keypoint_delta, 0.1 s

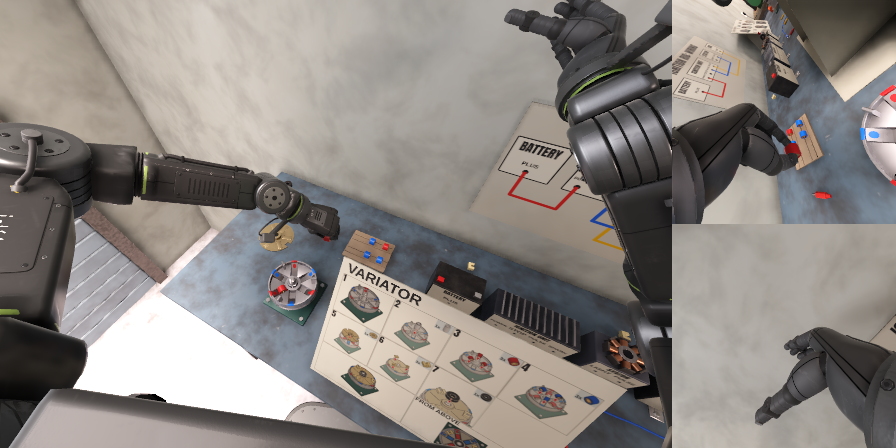R 239 87 385, -51 -17 84, 86 -4 52, 81, tips 13 -10 103, 18 89 104, 3 90 105, -11 90 102, -24 88 86. L -20 527 379, 10 94 32, -97 2 26, 4, tips 13 -26 104, 14 -49 105, 5 -37 57, -8 -34 51, -17 -33 46. Base. Camera 674, 0 78 62, 100 0 0

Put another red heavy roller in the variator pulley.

R500500500500500501500500500 L446501467484508473476508483t502488497i502510496m500500499r500500498l500500498 B500500500
